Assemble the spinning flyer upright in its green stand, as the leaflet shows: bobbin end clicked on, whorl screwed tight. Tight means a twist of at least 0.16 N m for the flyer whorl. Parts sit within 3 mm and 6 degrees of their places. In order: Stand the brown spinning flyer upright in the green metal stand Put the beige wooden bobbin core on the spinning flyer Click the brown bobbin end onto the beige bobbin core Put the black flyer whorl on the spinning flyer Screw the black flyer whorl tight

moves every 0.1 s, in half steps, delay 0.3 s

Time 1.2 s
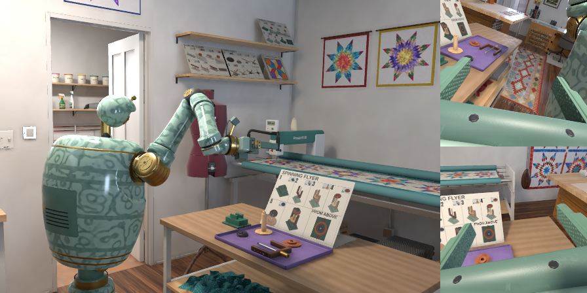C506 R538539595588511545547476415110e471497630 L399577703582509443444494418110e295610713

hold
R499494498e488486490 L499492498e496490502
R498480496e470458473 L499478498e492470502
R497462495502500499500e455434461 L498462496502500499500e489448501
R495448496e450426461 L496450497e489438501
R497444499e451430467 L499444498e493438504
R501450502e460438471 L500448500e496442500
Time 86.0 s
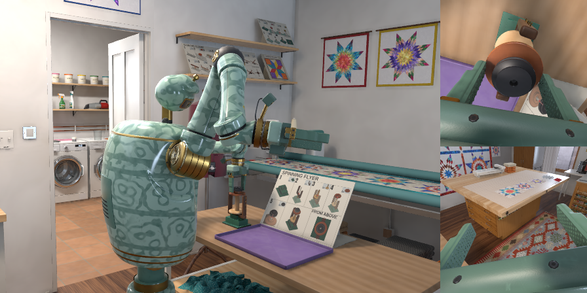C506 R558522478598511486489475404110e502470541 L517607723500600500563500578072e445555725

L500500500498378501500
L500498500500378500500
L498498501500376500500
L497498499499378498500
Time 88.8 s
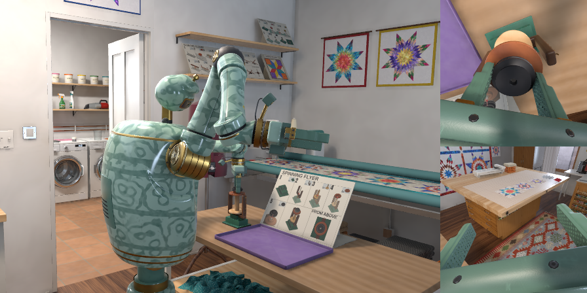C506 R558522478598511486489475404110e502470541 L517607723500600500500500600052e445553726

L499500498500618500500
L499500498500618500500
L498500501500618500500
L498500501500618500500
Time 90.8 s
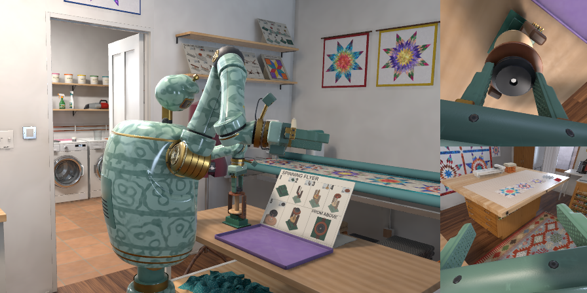C506 R558522478598511486489475404110e502470541 L517607723500600500448500415052e447569721

L499500498500522500500
L500500500500522500500
L498500501500520500500
L498500501500520500500
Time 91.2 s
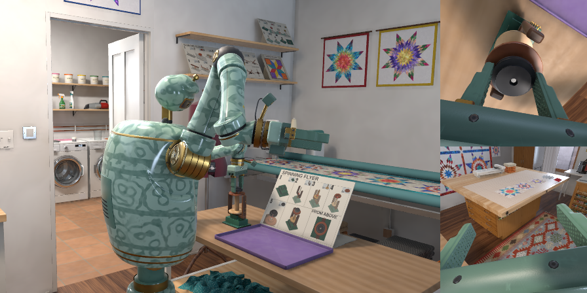C506 R558522478598511486489475404110e502470541 L518607723500600500440500420052e447569721

L499500498500522500500e506522490
L499500498500522500500e514540479
L499502498500522500500e516544474
L498502501500522500500
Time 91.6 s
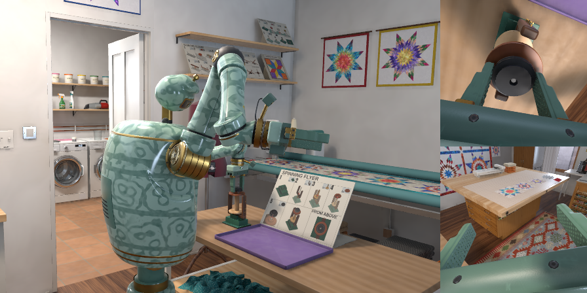C506 R558522478598511486489475404110e502470541 L517607723500600500429500430052e447570721

L498502501500522500500
L500502500500516500500
L500502500501512502500
L500502500501508502500
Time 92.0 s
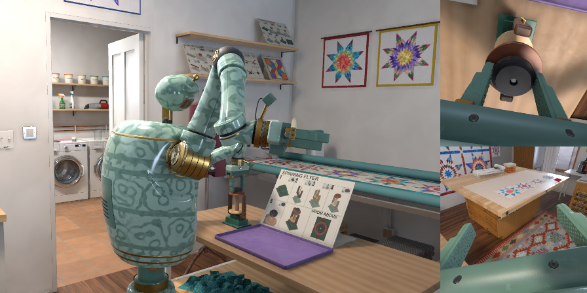C506 R558522478598511486489475404110e502470541 L518607723501600500420501440052e449577717

L499502498500508500500
L500500500500498500500
hold
hold
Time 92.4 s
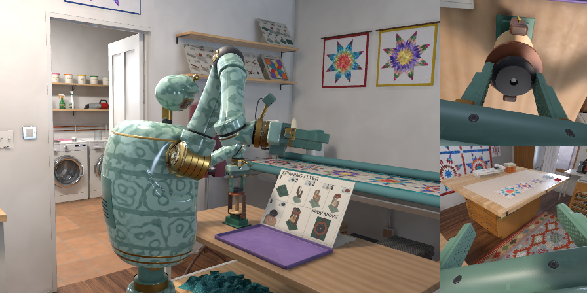C506 R558522478598511486489475404110e502470541 L517607723500600500414500449052e451580714

hold
hold
L498500501500500500533
hold
hold
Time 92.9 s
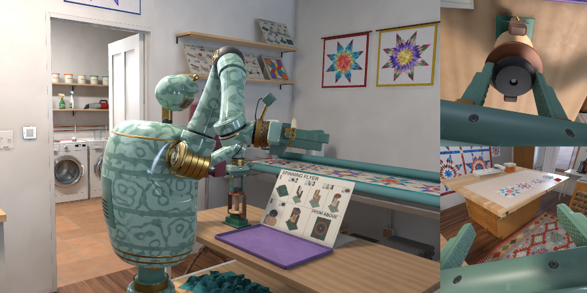C506 R558522478598511486489475404110e502470541 L518607723500600500414500448052e451580714

hold
L500494500
L500486500
L499472498
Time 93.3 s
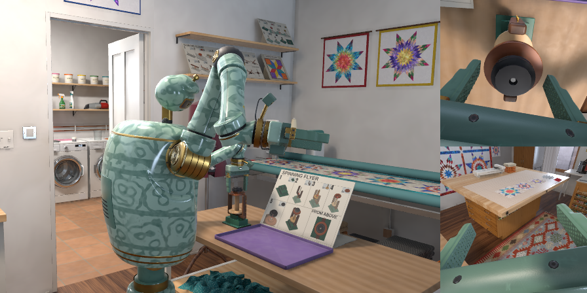C506 R558522478598511486489475404110e502470541 L517607723500600500414500448085e451581714

L499456498
L493442495502500495500
L478440484509500486500
L463448472516500478500
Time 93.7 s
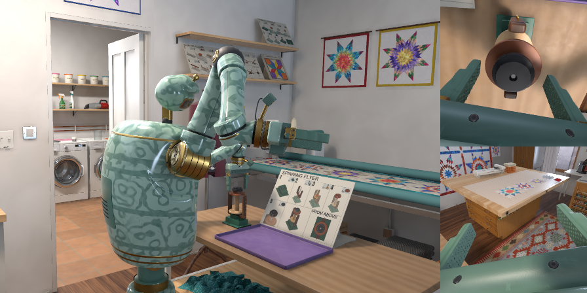C506 R558522478598511486489475404110e502470541 L517604723500600500414500448085e451578716

L448466462522500473500
L442478458524500469500
L442486458522500468500
L450488465517500473500
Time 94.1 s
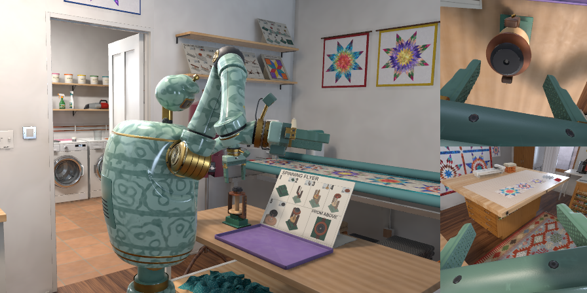C506 R558522478598511486489475404110e502470541 L514593720509599506415511449085e444572721

L465492476513500482500
L482496487509500491500
L493498495
hold
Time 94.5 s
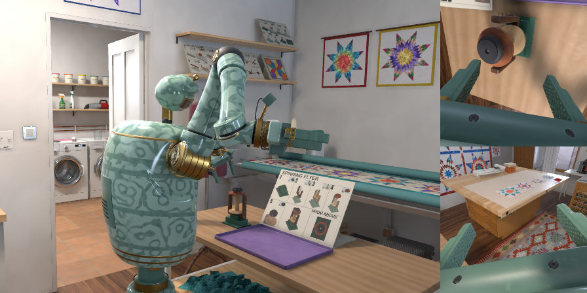C506 R558522478598511486489475404110e502470541 L502589712530593522420537453085e429578722

hold
hold
hold
hold
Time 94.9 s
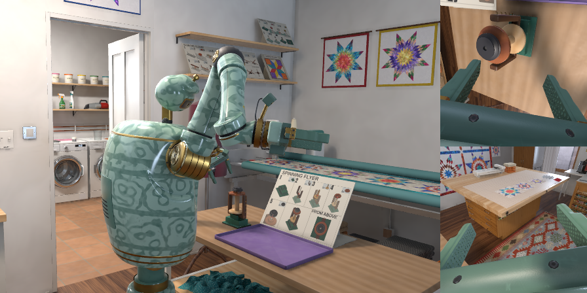C506 R558522478598511486489475404110e502470541 L500589710534590526422543454085e426578721

hold
hold
hold
hold
